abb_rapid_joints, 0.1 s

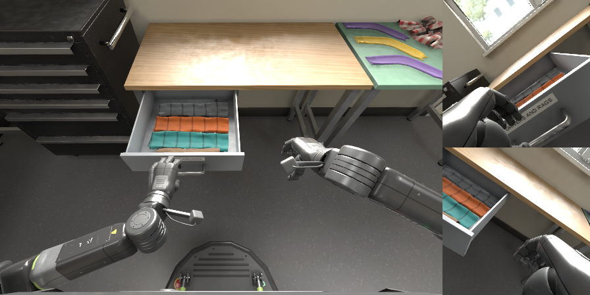R joints 27 57 -42 142 25 -82 66, 370 -192 832, 5 11 -99, 100 0 5, 63, tips 15 8 124, 21 86 125, 4 86 125, -13 87 122, -28 88 109. L joints 11 44 -61 131 -38 -72 79, 374 138 760, 49 -2 -87, -87 -1 -49, 34, tips 15 -23 124, 21 -71 125, 4 -72 126, -12 -72 121, -28 -74 109. Torso joints 247. Base. Head 0 52. Camera 105 0 1322, 55 0 -83, 0 -100 0
T_ROB_R: MoveAbsJ [27.4,56.8,-42.3,141.5,25.4,-82.2,66.0], vmax, fine, tool0;
T_ROB_R: g_MoveTo 63.0;
T_ROB_R: Set_thumb [15.0,7.7,124.4];
T_ROB_R: Set_index [21.3,85.9,125.5];
T_ROB_R: Set_middle [3.7,85.7,125.1];
T_ROB_R: Set_ring [-13.0,86.6,121.5];
T_ROB_R: Set_little [-28.0,88.5,109.1];
T_ROB_L: MoveAbsJ [11.4,43.8,-61.4,131.3,-38.1,-71.8,78.9], vmax, fine, tool0;
T_ROB_L: g_MoveTo 33.8;
T_ROB_L: Set_thumb [14.6,-22.7,124.4];
T_ROB_L: Set_index [21.1,-71.4,125.0];
T_ROB_L: Set_middle [4.2,-71.7,125.7];
T_ROB_L: Set_ring [-12.4,-71.8,121.5];
T_ROB_L: Set_little [-27.8,-73.9,109.2];
Set_torso [246.7];
Set_base [0.0,0.0,0.0];
Set_head [0.0,51.9];

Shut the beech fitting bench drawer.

T_ROB_R: MoveAbsJ [27.5,56.8,-42.2,141.6,25.4,-82.3,66.0], vmax, fine, tool0;
T_ROB_R: g_MoveTo 63.2;
T_ROB_R: Set_thumb [15.0,7.5,124.4];
T_ROB_R: Set_index [21.3,86.0,125.5];
T_ROB_R: Set_middle [3.8,85.5,125.1];
T_ROB_R: Set_ring [-13.0,86.8,121.5];
T_ROB_R: Set_little [-27.1,88.4,109.1];
T_ROB_L: MoveAbsJ [9.7,42.5,-63.7,125.8,-48.6,-68.7,85.1], vmax, fine, tool0;
T_ROB_L: g_MoveTo 34.1;
T_ROB_L: Set_thumb [14.8,-22.4,124.4];
T_ROB_L: Set_index [21.0,-71.5,125.0];
T_ROB_L: Set_ring [-12.5,-72.0,121.5];
T_ROB_L: Set_little [-27.8,-74.2,109.1];
Set_head [-0.1,51.9];
